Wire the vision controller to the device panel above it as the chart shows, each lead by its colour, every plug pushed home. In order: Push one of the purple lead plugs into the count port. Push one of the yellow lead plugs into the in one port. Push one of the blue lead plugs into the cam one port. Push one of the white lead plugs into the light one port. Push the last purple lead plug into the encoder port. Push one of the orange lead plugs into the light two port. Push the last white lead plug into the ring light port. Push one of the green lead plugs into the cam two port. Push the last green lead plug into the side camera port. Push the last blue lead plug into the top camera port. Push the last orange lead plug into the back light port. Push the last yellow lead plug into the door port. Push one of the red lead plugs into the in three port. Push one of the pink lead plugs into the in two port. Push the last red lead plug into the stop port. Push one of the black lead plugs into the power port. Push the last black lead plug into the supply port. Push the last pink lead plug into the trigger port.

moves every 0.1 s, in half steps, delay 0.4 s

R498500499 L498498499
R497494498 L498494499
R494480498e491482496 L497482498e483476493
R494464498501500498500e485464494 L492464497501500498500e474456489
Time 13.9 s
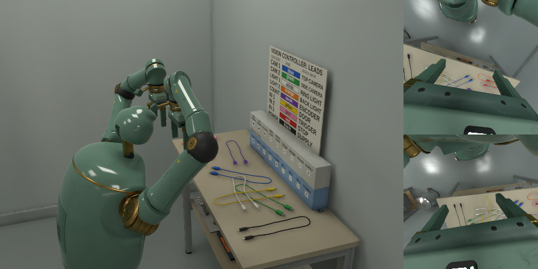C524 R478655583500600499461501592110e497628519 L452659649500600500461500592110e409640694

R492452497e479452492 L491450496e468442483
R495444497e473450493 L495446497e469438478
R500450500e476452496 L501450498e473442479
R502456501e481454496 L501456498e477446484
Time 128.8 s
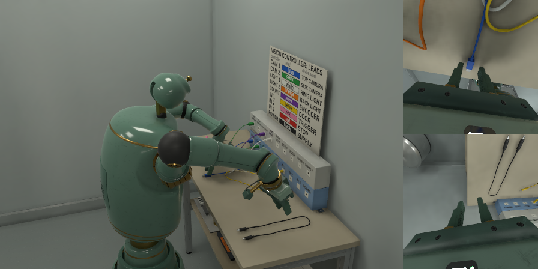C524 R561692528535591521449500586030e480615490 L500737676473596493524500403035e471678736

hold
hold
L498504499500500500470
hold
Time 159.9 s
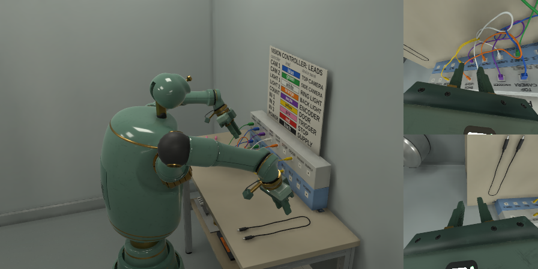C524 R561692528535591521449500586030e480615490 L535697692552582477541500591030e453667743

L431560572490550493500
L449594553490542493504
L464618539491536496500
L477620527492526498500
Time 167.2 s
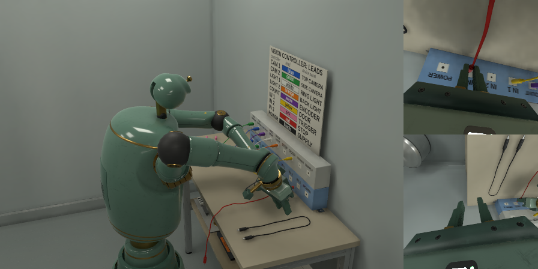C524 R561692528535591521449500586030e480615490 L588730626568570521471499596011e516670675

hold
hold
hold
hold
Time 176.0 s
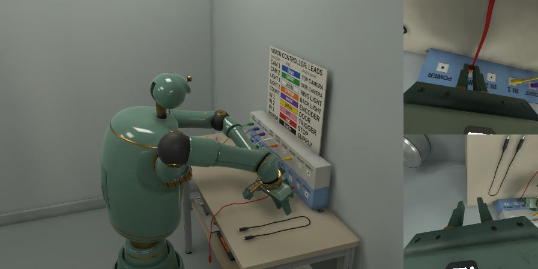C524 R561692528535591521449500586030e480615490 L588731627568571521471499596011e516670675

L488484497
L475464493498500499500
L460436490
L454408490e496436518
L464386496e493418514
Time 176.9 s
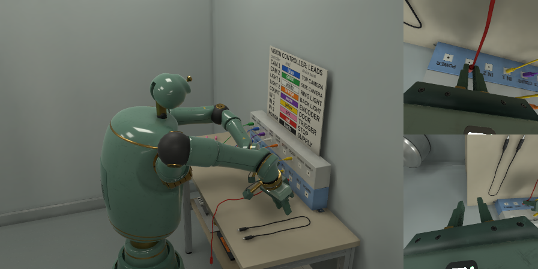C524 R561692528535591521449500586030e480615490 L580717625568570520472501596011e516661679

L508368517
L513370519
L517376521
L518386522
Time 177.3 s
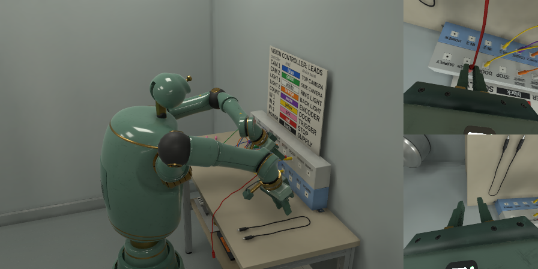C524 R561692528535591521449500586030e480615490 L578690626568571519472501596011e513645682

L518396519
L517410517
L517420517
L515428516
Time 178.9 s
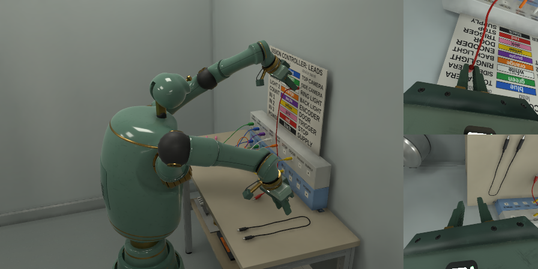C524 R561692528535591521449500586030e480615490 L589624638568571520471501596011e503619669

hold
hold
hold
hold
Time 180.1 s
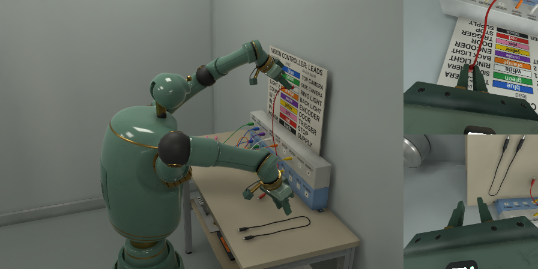C524 R561692528535591521449500586030e480615490 L582623641569570516477500597011e501618680

L402494545501522503500
L408498550501520503500
L417504559501518503500
L423510566499514502500
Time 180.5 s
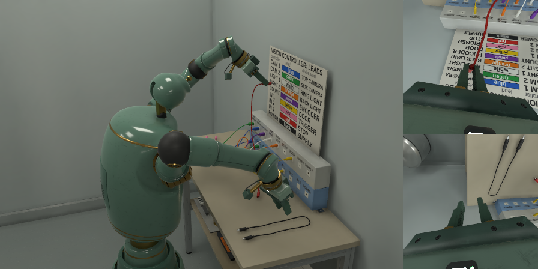C524 R561692528535591521449500586030e480615490 L560621649572570504494500600011e490618703

L426512569499514502500
L428512570501514503500
L434516566501512503500e439546551
L448526560501508503500
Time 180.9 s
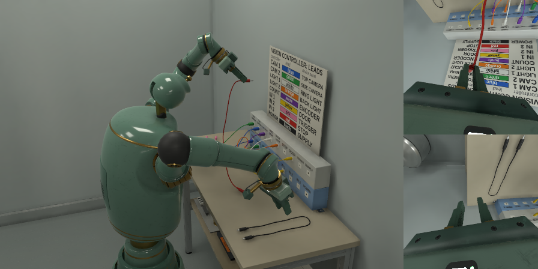C524 R561692528535591521449500586030e480615490 L540621660571570493510499600011e477621720

L479546545
L509568528499496502500
L537586515499490502500
L551596508500488500500
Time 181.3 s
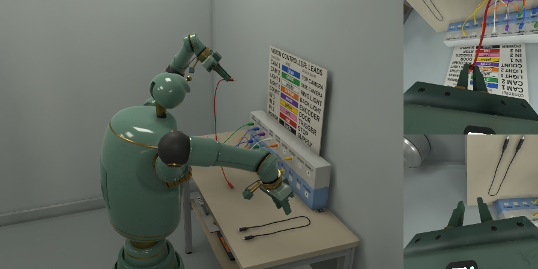C524 R561692528535591521449500586030e480615490 L525624675570570486520500598011e463631733

L557600505500488500500
L556598502500488500500
L556594489501486498500
L554588470501486498500
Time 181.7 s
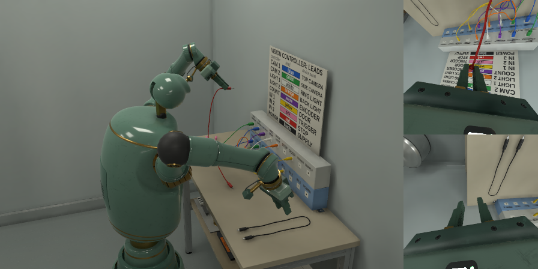C524 R561692528535591521449500586030e480615490 L526638682569571487518500598011e458642739

L551580442500486500500
L549572419500486500500
L548566406500486500500e607510437
L548562401501486498500e607510422
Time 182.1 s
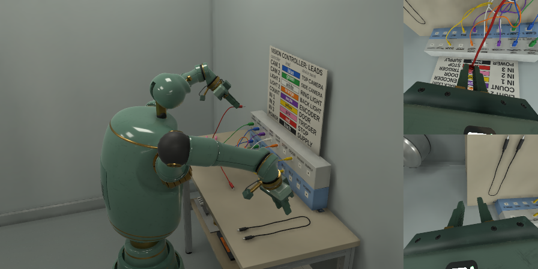C524 R561692528535591521449500586030e480615490 L538660682570571494508500600011e464652740

L547564400501486498500e601512412
L547564400498486499500e591516405
L545566404498486499500e579524402
L543568408501486498500
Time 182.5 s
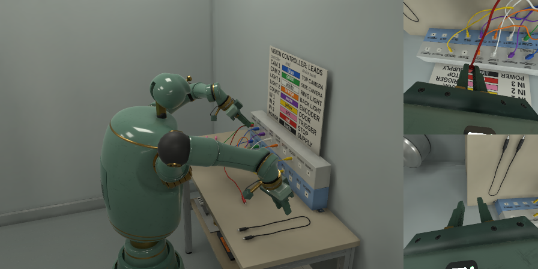C524 R561692528535591521449500586030e480615490 L550676666570571502498500600011e483655730

L541570413501484498500
L539574417498484499500
L542576429499488497500
L546578444501490498500
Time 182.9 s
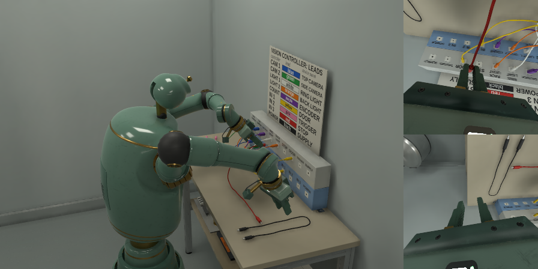C524 R561692528535591521449500586030e480615490 L560691645569571509487500599011e503658710

L553578472501492498500
L560576495
L558568509
L551556515
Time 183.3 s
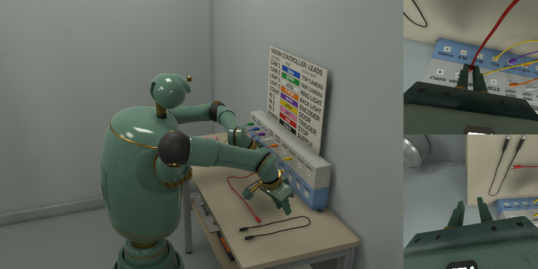C524 R561692528535591521449500586030e480615490 L569708628568571518475500597011e513666688

L537536511
L523522507
L511508505
hold
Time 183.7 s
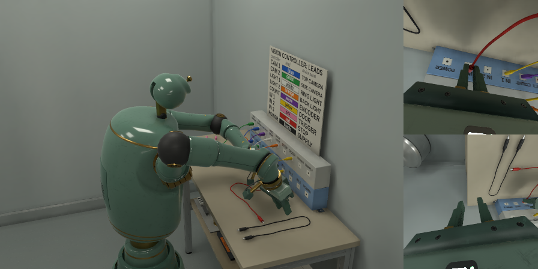C524 R561692528535591521449500586030e480615490 L581725625568571521472499596011e514677679

hold
L500498500
hold
hold
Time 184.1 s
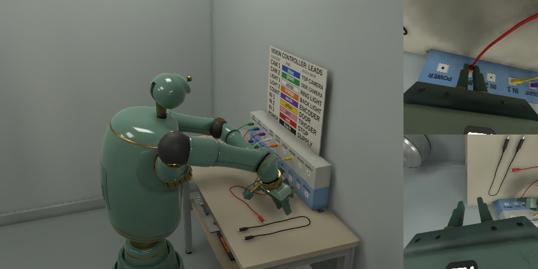C524 R561692528535591521449500586030e480615490 L587731626568570520472499596011e514680677

hold
L500498500501498498500
L500496500
L503496499501498498500
L506498501
L508500502501500498500
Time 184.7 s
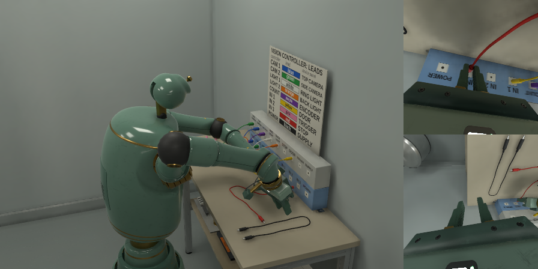C524 R561692528535591521449500586030e480615490 L587730627568570520472499596011e514680677

L507500503
L507498503e502492496
L509498504
L510498502
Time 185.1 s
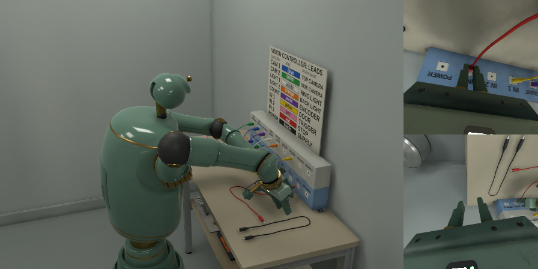C524 R561692528535591521449500586030e480615490 L588730627569569522471499596011e514680676

L510500502
L512500503
L512500503
L514500504
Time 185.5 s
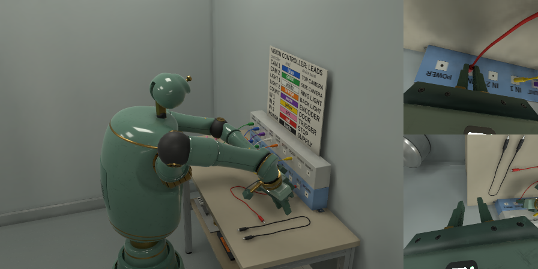C524 R561692528535591521449500586030e480615490 L590730627569569522471499596011e514679676

L515500505
L517500506
L517500506
L500500500500500500500
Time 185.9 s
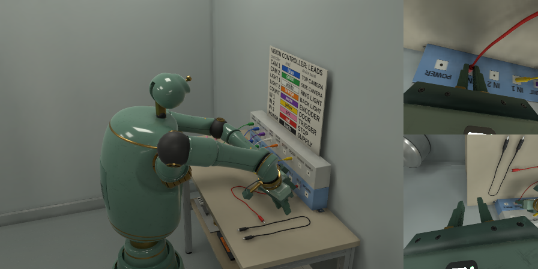C524 R561692528535591521449500586030e480615490 L592730628569569522471499596011e514679675

hold
hold
L502500501
hold
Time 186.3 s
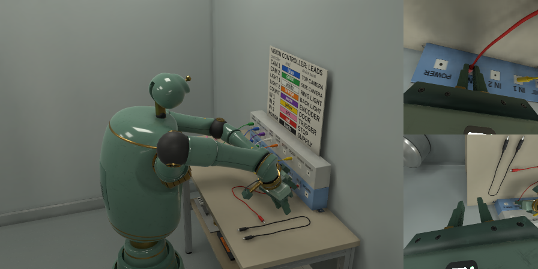C524 R561692528535591521449500586030e480615490 L593730628568570522471499596011e514679674

hold
hold
L504500502
L505500503501500498500
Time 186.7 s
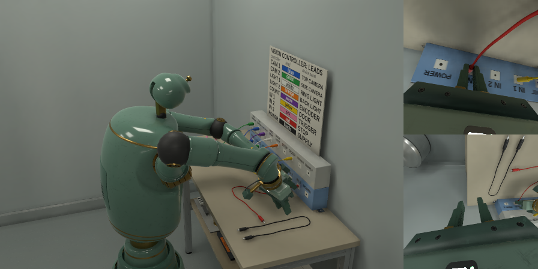C524 R561692528535591521449500586030e480615490 L593730628568570522471499596011e514679675

L507500503
L509500504
hold
hold
L502500501500500500500
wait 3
L500500500
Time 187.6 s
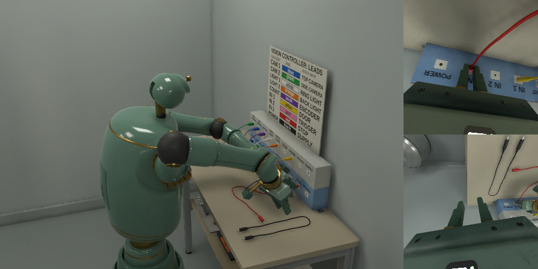C524 R561692528535591521449500586030e480615490 L593730628568570522471498596011e514679674

hold
hold
hold
L500500500500500500514
hold
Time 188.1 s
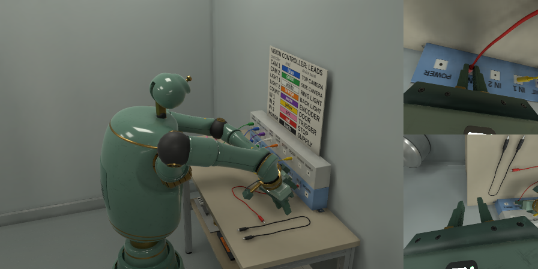C524 R561692528535591521449500586030e480615490 L593730628568570522471498596011e514680674

hold
L498498499
L498496499
L494490499499500497500
L486480498
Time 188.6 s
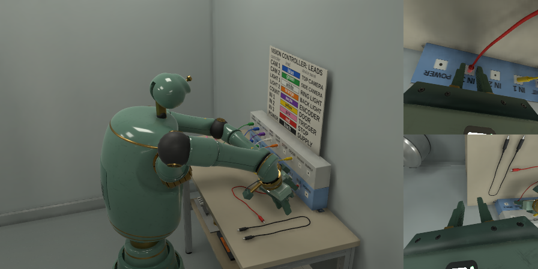C524 R561692528535591521449500586030e480615490 L593730628568570522471498596025e514680674

L464458496
L443434495500498500505
L425412500500496500500e502454534
L418400510502494501500e501438536
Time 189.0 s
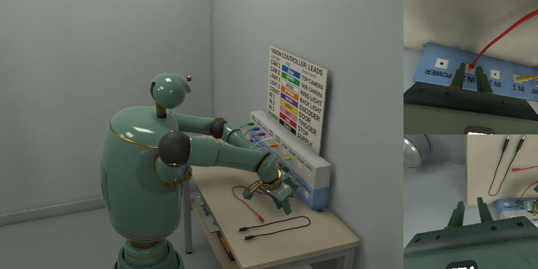C524 R561692528535591521449500586030e480615490 L592729628569569522471499596025e514679675

L419402526501492503500e496434542
L425416547499490502500
L433444581499484502500
L443472612502480501503
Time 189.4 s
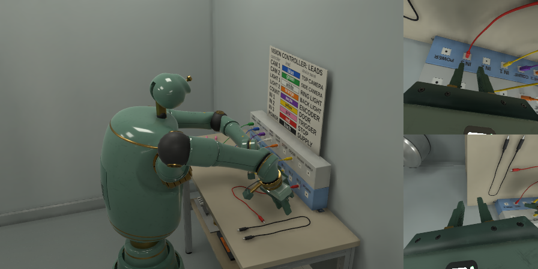C524 R561692528535591521449500586030e480615490 L579713627569569522469500595030e514673681

L451490629502478501500
L454498637501476503496
L455498640501476503500e432494598
L452500641501476503500e422504596
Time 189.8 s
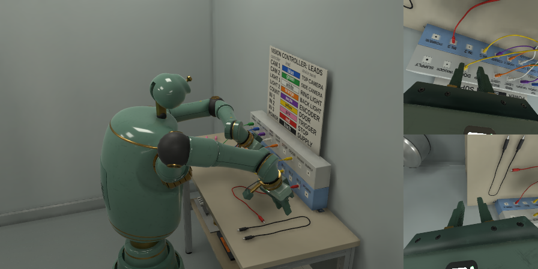C524 R561692528535591521449500586030e480615490 L563698641567569528462500592030e512660694

L452502641499474502500
L454500642500476500500
L454500642502476501500
L452500641501476503505
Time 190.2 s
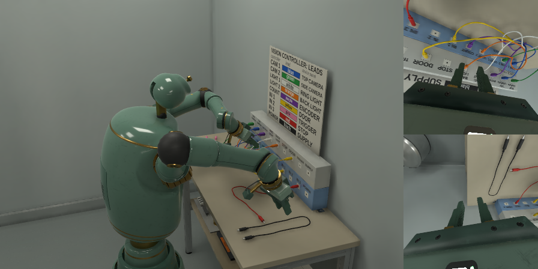C524 R561692528535591521449500586030e480615490 L553697670561569538447500585029e499656715

L452500641500476500500
L452500641500476500500
L453500639500476500497
L453498639500478500500
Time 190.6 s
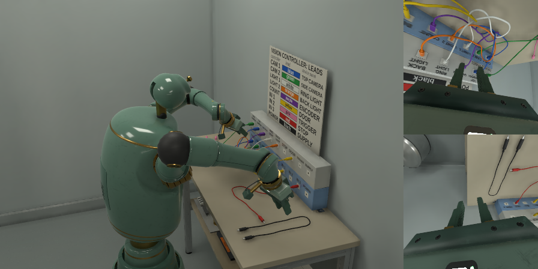C524 R561692528535591521449500586030e480615490 L543697701553570548433500575029e478658734

L453498639502478501500
L454498637502478501500
L453500635500478500500
L454506631501478498500
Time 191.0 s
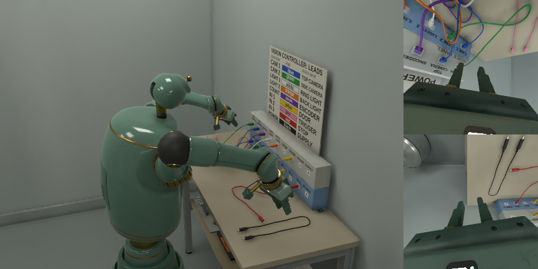C524 R561692528535591521449500586030e480615490 L533697731544570556422500562031e453662743

L459530616501480498500
L467556595500484500503
L474592570500488500500
L481618546501492498500
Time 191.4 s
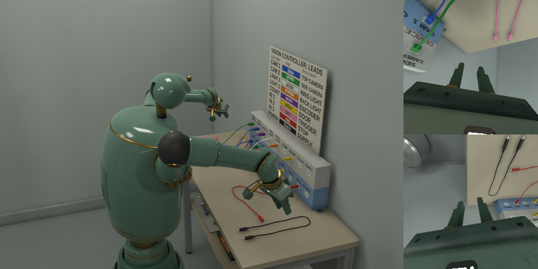C524 R561692528535591521449500586030e480615490 L523698761534570562412500548031e435663745

L486620529501496498500
L492608518500498500500
L495578506
L498546499e511504501
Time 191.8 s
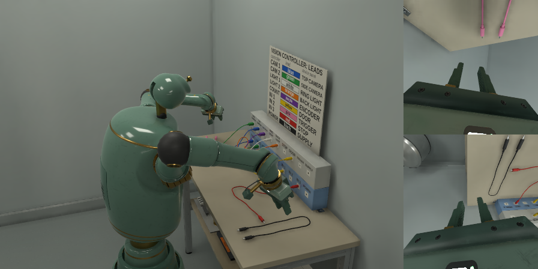C524 R561692528535591521449500586030e480615490 L516713780527570566408500538034e429665744

L502520496499500497504e511500501
Le506498501
L499502497500500500497
hold
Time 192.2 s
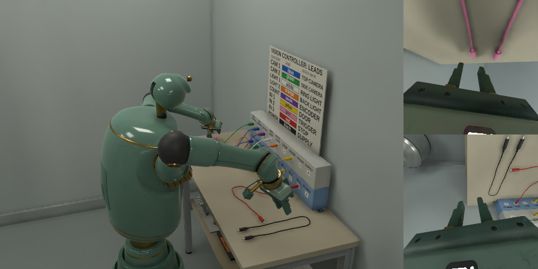C524 R561692528535591521449500586030e480615490 L514733784526570566407500537034e431669744

hold
hold
hold
hold
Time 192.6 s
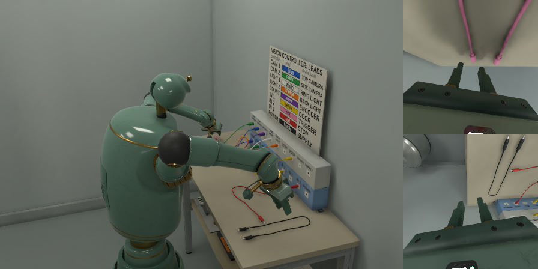C524 R561692528535591521449500586030e480615490 L514735784526570566407500537035e432669744

L500506496
L498514495499502502500
L498522495
L497524496497502501500
L497520496
L499512497500500500500
L500506500
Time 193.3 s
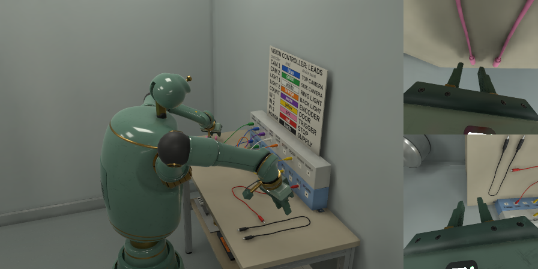C524 R561692528535591521449500586030e480615490 L514736783526570566407500537035e433669744

hold
hold
L500502500500500500465
hold
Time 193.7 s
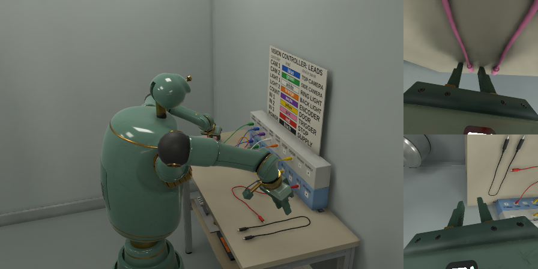C524 R561692528535591521449500586030e480615490 L513741783527571565407500538035e434670744

hold
hold
hold
hold
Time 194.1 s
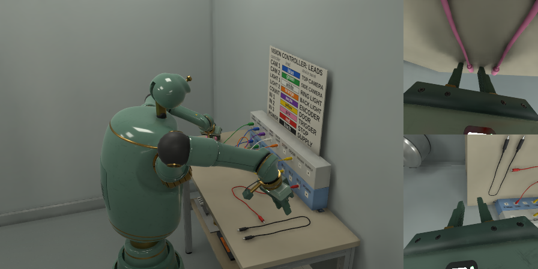C524 R561692528535591521449500586030e480615490 L513741783526571566407499537021e434670744

L499488497
L496472494498502499500
L490452484490502502500
L478440472481504509500
L464440459463506518500
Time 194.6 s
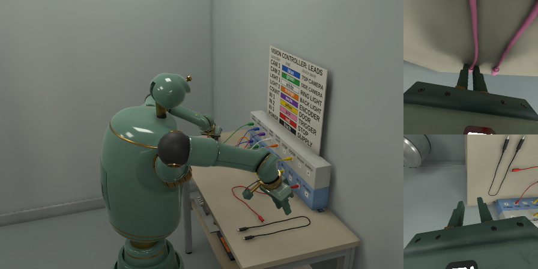C524 R561692528535591521449500586030e480615490 L513741783526571566407500538012e434670744

L454446448449510525500
L448452441441512528500
L447454433437514530500
L457456427444514529500
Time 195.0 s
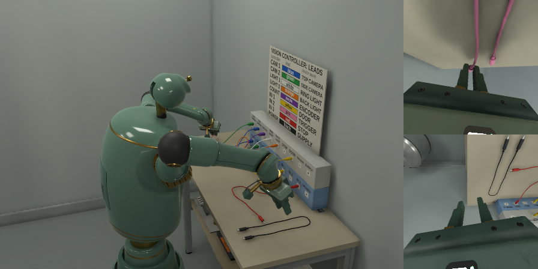C524 R561692528535591521449500586030e480615490 L511732779526576560408500539012e428667744

L470462422456514524500
L489472411473514516500
L504480402487512509500
L511484397496512505500
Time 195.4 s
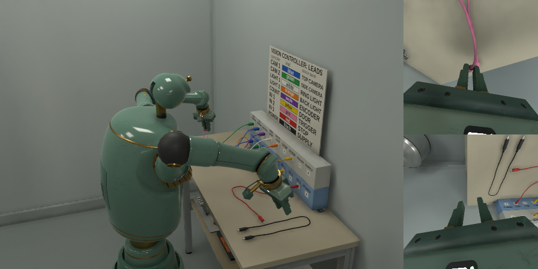C524 R561692528535591521449500586030e480615490 L500721767512597522412500547011e422664743

L515488397496512503500
L518488396497512501500
L520488395500512500500
L528490398501512498500e557494505
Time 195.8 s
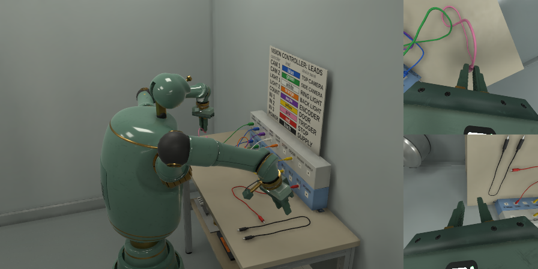C524 R561692528535591521449500586030e480615490 L497714748501600501416500555011e424663744

L536494400501514498500
L543496403504512497500
L547500405504512495500
L548500406503512493500
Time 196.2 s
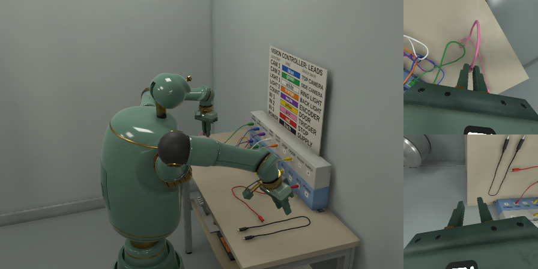C524 R561692528535591521449500586030e480615490 L501712726500600500422500562011e431663745

L548498406503512493500
L548498406504512495500
L550500406504512495500
L550500406503512493500
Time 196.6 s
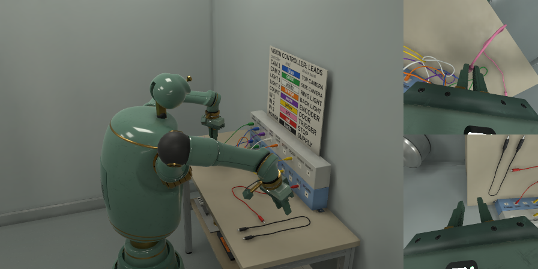C524 R561692528535591521449500586030e480615490 L510711704502600503428499569011e449662744

L548498407503512493500
L548498407503512493500
L550498406503512493500
L552500407504514491500e577502425
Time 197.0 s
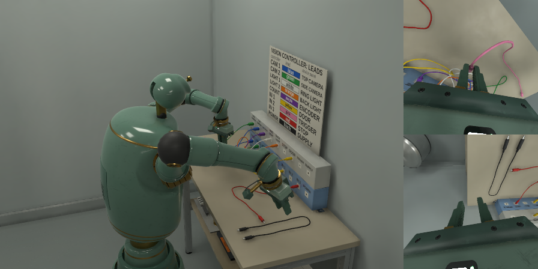C524 R561692528535591521449500586030e480615490 L521711684506600507435499576011e472660737

L551504409505514489500e569508422
L557512416508512482500e561512421
L562522423513512473500e552518421
L569530433519512465500e545528422
